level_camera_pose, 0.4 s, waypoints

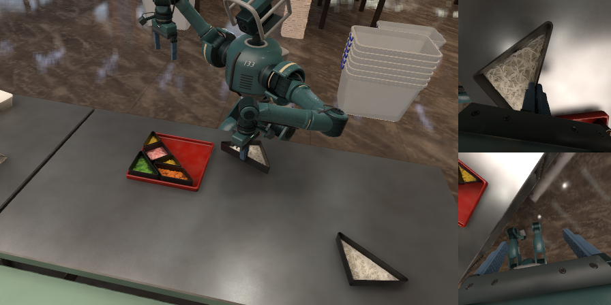R -219 582 1295, 0 100 0, -66 0 75, 110. L 111 781 898, 3 100 4, -59 6 -81, 3. Base. Camera 837, 5 65 76, 100 -7 0
R445646574500600500434500575110 L528695474503600504441506419003 B500500500

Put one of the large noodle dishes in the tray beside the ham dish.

L528688474503600505441506419000
